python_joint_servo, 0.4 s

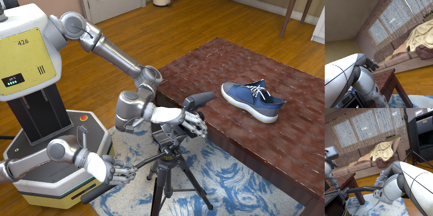R joints 32 12 -52 102 -8 -49 101, 623 138 614, 24 80 -55, 97 -15 20, 7, tips 17 40 134, 25 64 135, 6 64 136, -11 60 132. L joints 30 40 -37 111 -22 -95 81, 674 339 671, 51 33 -80, -58 -55 -60, 101, tips 10 4 135, 25 -112 135, 6 -113 135, -11 -113 131. Torso joints 392. Camera 1073 -51 1331, -59 43 -68, 60 80 -2
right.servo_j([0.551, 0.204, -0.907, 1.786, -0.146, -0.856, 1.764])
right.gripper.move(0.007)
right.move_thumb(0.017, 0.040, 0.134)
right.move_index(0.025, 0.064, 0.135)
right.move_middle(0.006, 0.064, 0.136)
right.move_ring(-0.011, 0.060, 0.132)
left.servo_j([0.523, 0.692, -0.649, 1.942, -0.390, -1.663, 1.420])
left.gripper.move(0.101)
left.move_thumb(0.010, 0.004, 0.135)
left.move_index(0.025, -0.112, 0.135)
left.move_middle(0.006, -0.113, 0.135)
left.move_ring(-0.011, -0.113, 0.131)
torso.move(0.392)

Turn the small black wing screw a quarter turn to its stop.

right.servo_j([0.552, 0.206, -0.908, 1.786, -0.143, -0.859, 1.762])
right.gripper.move(0.000)
right.move_thumb(0.018, 0.068, 0.122)
right.move_index(0.022, 0.045, 0.127)
right.move_middle(0.006, 0.052, 0.130)
left.servo_j([0.511, 0.692, -0.662, 1.926, -0.418, -1.645, 1.442])
left.gripper.move(0.104)
left.move_thumb(0.008, 0.017, 0.130)
left.move_middle(0.007, -0.113, 0.135)
